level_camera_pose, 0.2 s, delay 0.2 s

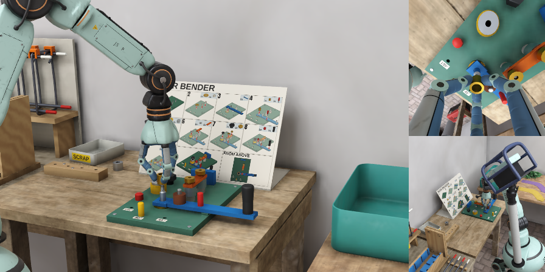R -118 491 1427, 0 100 -1, 99 0 -14, 18, tips 0 -17 146, 14 8 146, -15 9 146. Base. Camera 570, -1 26 96, 100 2 0
R470623607500600499599500486018t500500500i500500500m500500500 B500500500

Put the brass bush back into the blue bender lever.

R470629607500600499599500486004t500516492i480488487m520489488
